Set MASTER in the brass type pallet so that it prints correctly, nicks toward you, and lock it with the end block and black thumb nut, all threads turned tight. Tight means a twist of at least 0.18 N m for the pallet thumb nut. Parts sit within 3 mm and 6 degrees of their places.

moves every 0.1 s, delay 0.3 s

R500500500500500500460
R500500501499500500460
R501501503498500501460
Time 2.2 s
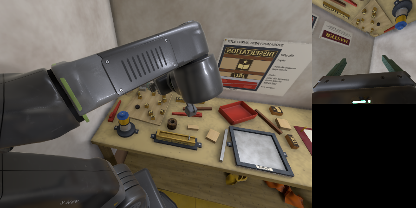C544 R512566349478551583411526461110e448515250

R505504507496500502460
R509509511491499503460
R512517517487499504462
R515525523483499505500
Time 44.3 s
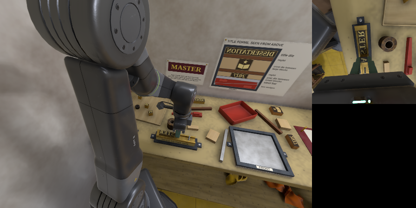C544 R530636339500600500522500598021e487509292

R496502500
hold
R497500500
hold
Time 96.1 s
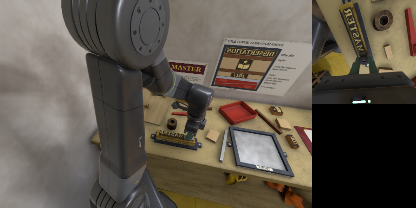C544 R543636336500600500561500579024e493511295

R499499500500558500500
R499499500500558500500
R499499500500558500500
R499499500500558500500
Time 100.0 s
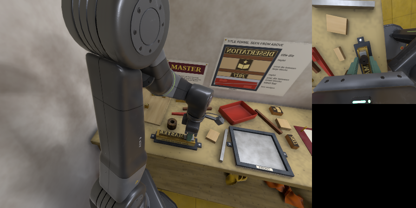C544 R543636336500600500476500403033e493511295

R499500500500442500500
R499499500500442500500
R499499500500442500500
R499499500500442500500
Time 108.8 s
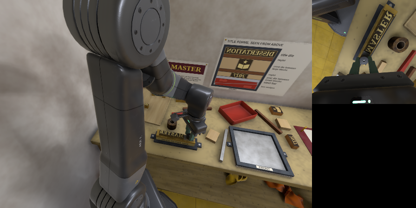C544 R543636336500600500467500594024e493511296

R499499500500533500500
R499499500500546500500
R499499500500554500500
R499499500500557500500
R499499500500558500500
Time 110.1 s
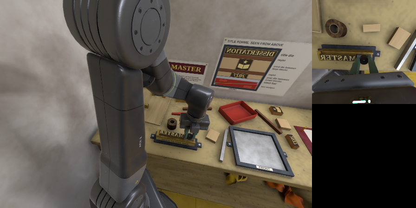C544 R543636336500600500595500469024e493511295

R499499500500558500500
R499499500500558500500
R499499500500559500500
R499499500500559500500
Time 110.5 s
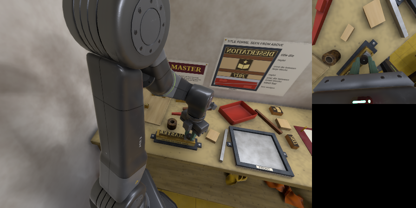C544 R543636336500600500536500407024e493511295

R499499500500558500500
R499499500500558500500
R499499500500558500500
R499499500500558500500
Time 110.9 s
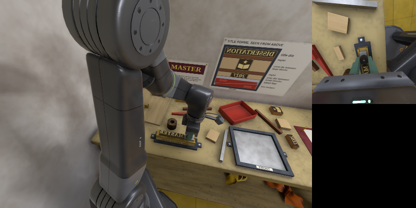C544 R543636336500600500449500414024e493511295

R499499500500558500500
R499499500500557500500
R499499500500551500500
R499500500500541500507
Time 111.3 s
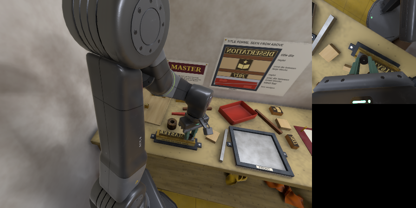C544 R543636336500600500401500484024e493511295

R499500499500524500500
R499500499500509500500
hold
hold
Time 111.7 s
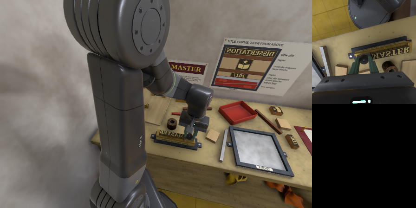C544 R543636336500600500408500539026e493511296

hold
R499499500500484500500
R499499500500466500500
R499500500500454500500
R499500499500446500500
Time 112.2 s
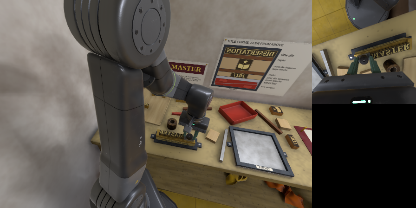C544 R543636336500600500408500540033e493511296

R499499499500442500500
R500499500500442500500
R500500500500442500500
R499500500500442500500
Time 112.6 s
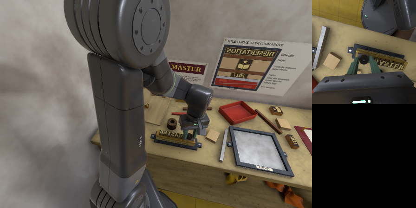C544 R543636336500600500405500467033e493511295

R499499499500442500500
R499499500500442500500
R499500500500442500500
R499500500500441500500
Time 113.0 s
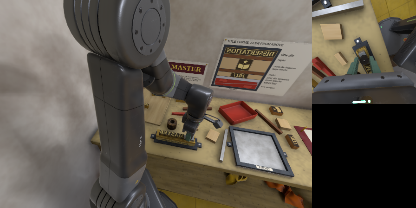C544 R543636336500600500456500410033e493511296

R499499499500441500500
R499499499500442500500
R499500500500442500500
R499500500500442500500
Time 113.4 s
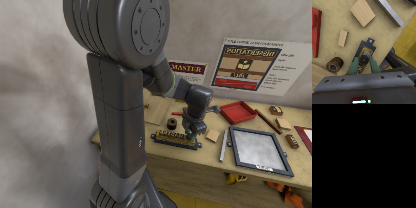C544 R543636336500600500552500415033e493511295

R499499500500442500500
R500499499500442500500
R500500499500442500500
R499500500500442499500
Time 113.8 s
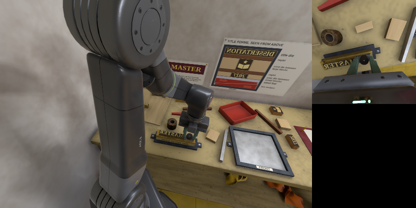C544 R543636336500600500599500487033e493511295

R499500500500442499500
R499499500500442500500
R499499500500441500500
R499500499500443500500
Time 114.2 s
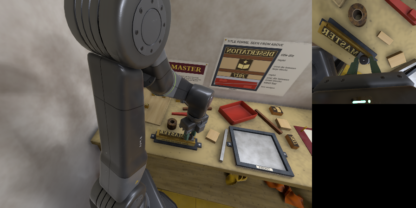C544 R543636336500600500572500569033e493511296

R499500499500451500500
R499500500500461500485
R499499500500477500500
hold
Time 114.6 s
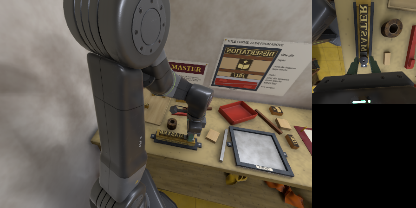C544 R543636336500600500503500600033e493511296

hold
hold
hold
hold
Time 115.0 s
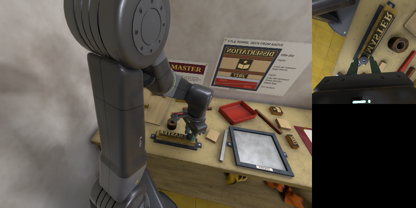C544 R543636336500600499466500594028e493511296

hold
R499500500500514500490
R499500500500530500500
R499500500500544500500
R499500500500554499500
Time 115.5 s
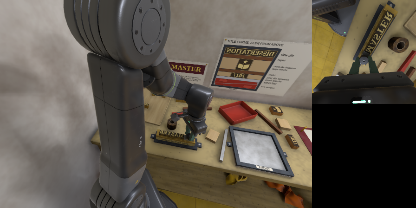C544 R543636336500600499475500597025e493511296

R499500500500559499490
R499500500500560500490
R500500500500560500500
R500500500500559500500
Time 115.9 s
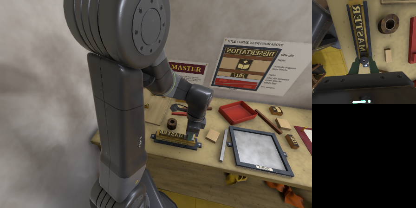C544 R543636336500600500548500588026e493511296

R499500500500559500500
R499500500500558500500
R499500500500549500500
R499499499500537500500
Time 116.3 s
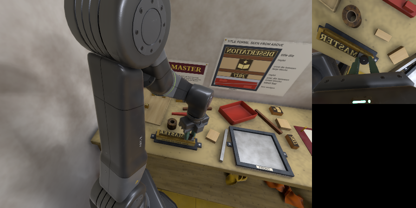C544 R543636336500600500596500529026e493511296

R499499499500521500500
R499499499500508500500
hold
R499500500
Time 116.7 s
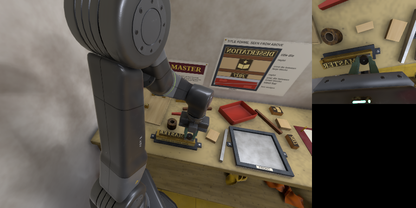C544 R543636336500600500594500465026e493511296

R499500500500503500500
R499500500500520500500
R499500500500539500500
R499500500500551500500
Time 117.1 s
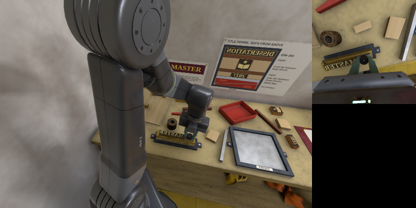C544 R543636336500600500592500460025e493511296

R499500499500556500500
R499499500500555500500
R499499500500548500500
R499500500500528500500
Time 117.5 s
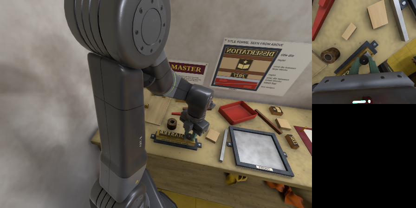C544 R543636336500600500544500410027e493511296

R499500500500510500500
hold
hold
R499500500501516500500
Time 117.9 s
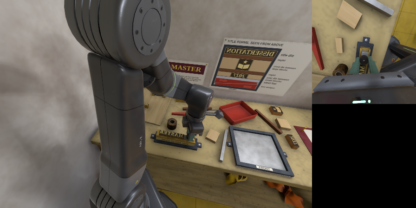C544 R543636336500600500501500400025e493511296

R499500500500529500500
R499499500500522500500
hold
hold
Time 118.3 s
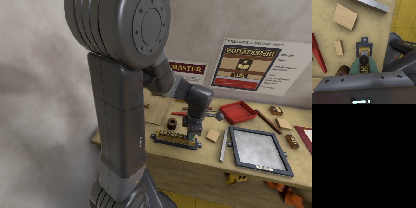C544 R543636336500600500479500402026e493511296

R499499500500516499500
R499499500500529499500
R499500500500521500500
hold
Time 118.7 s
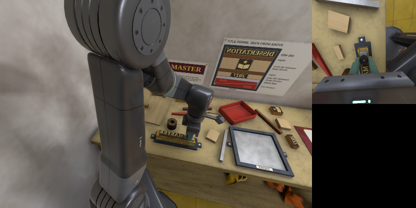C544 R543636336500600500464500407026e493511296

hold
R499500500500515500490
R499500500500528500500
R499500500500521500500
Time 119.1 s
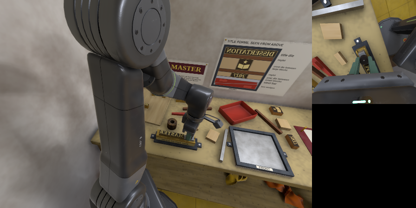C544 R543636336500600500447500415024e493511296

hold
hold
hold
hold
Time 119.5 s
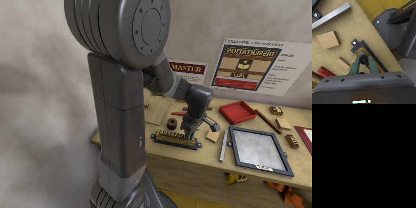C544 R543636336500600500427500432025e493511296

R500499500500517500500
R500499500500530500500
R500500500500522499500
hold
hold
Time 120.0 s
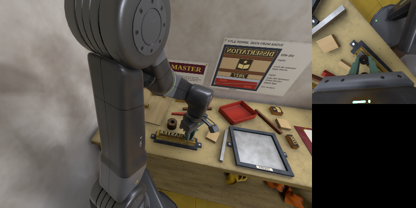C544 R543636336499600500413499450026e493511296

hold
R499500500501516500500
R499500500501529500500
R500500500500521500500
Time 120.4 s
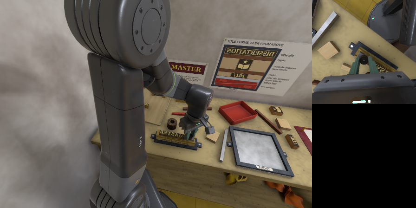C544 R543636336500600499410500456025e493511296

hold
hold
R499499500500516500500
R499499500500529500500
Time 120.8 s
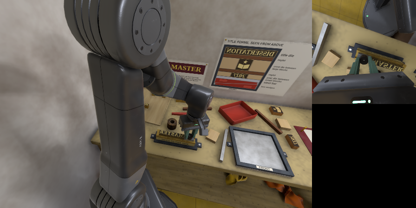C544 R543636336500600500402500482024e493511296

R499499499500522500500
hold
hold
R499500499500516500500
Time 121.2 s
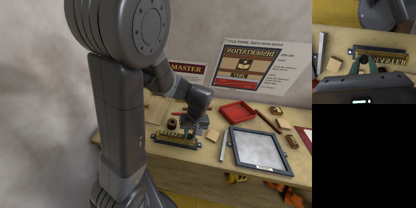C544 R543636336500600500400500507026e493511296

R499500499500529500500
R499500500500522500500
hold
hold
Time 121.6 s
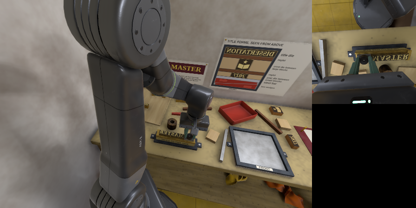C544 R543636336500600500405500531026e493511296

hold
R499499500500500500510
R499499500500500500507
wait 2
R499500499500493500500
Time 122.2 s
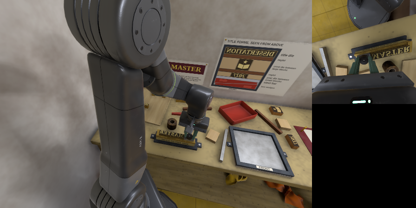C544 R543636336500600500407500537025e493511296

R499500499500481500500
R499500500500467500500
R500500500500453500500
R500499500500444500500
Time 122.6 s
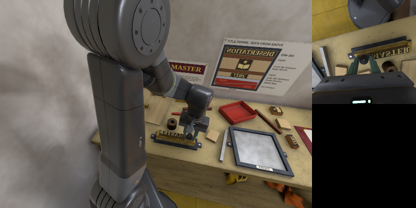C544 R543636336500600500404500529032e493511296

R499499499500442500500
R499500499500442500500
R499500500500442500500
R499499500501442500500
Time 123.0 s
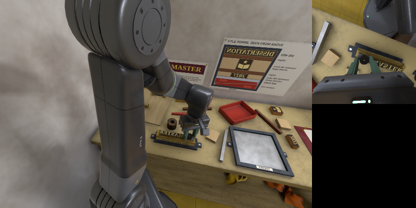C544 R543636336500600500410500457032e493511296

R499499500501441500500
R499500499500441500500
R499500500500442500500
R499500500500442500500
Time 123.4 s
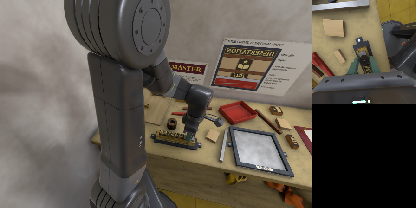C544 R543636336500600500466500406032e493511295

R499499500500442499500
R499499499500448499500
R499500499500460500500
R500500500500475500468
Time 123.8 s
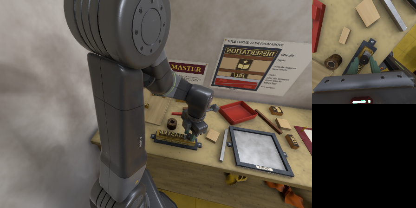C544 R543637336500600500561500421032e493511295

R500499500500489500500
hold
hold
hold
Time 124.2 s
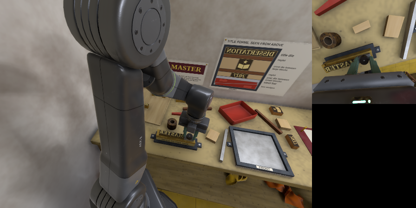C544 R543637336500600500592500460032e493511296

hold
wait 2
R499500500500516500500
R499500500500528500500
R499500500500520500500
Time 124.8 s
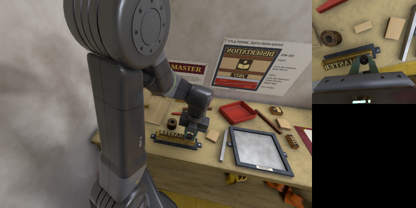C544 R543636336500600500593500463025e493511295

R499500499500507500500
hold
hold
R499500499500517500500
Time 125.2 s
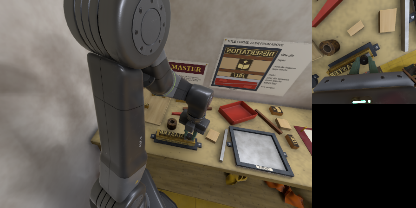C544 R543636336500600500580500440024e493511296

R499500499500530500500
R499500500500522500500
hold
hold
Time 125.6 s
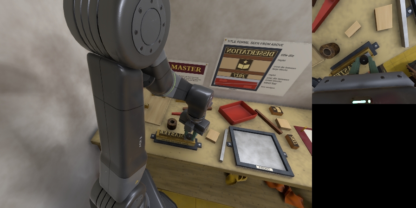C544 R543636336500600500565500424026e493511295

R499500500500517500500
R499500500500530500500
R499500500500522500500
hold
